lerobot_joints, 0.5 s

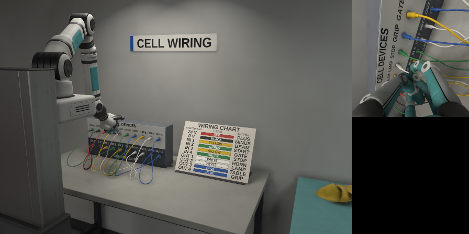R joints -21 52 119 28 -36 -150, 617 138 212, 69 -3 -72, -55 62 -56, 21, tips 0 28 98, 13 -4 146, -7 -11 122, -8 11 147, -26 -8 109. Torso joints 953. Base. Camera -722 -874 643, 89 42 -20, 43 -90 1
{"j1.pos": -20.7, "j2.pos": 52.1, "j3.pos": 118.6, "j4.pos": 27.5, "j5.pos": -35.7, "j6.pos": -149.5, "grip.pos": 13, "thumb_x.pos": 0.0, "thumb_y.pos": 28.5, "thumb_z.pos": 97.8, "index_x.pos": 13.1, "index_y.pos": -4.3, "index_z.pos": 146.4, "middle_x.pos": -7.0, "middle_y.pos": -10.7, "middle_z.pos": 122.0, "ring_x.pos": -8.2, "ring_y.pos": 11.5, "ring_z.pos": 146.6, "little_x.pos": -25.6, "little_y.pos": -8.3, "little_z.pos": 108.5, "t1.pos": 953.3, "forward.pos": 0.0, "left.pos": 0.0, "turn_left.pos": 0.0}

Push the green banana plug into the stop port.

{"j1.pos": -38.3, "j2.pos": 43.6, "j3.pos": 129.4, "j4.pos": 62.2, "j5.pos": -33.9, "j6.pos": -153.8, "grip.pos": 14, "thumb_x.pos": 0.0, "thumb_y.pos": 27.6, "thumb_z.pos": 99.9, "index_x.pos": 13.0, "index_y.pos": -4.1, "index_z.pos": 146.3, "middle_x.pos": -9.3, "middle_y.pos": -13.1, "middle_z.pos": 118.3, "ring_x.pos": -8.5, "ring_y.pos": 11.9, "ring_z.pos": 146.5, "little_x.pos": -25.7, "little_y.pos": -8.3, "little_z.pos": 108.5, "t1.pos": 953.3, "forward.pos": 0.0, "left.pos": 0.0, "turn_left.pos": 0.0}
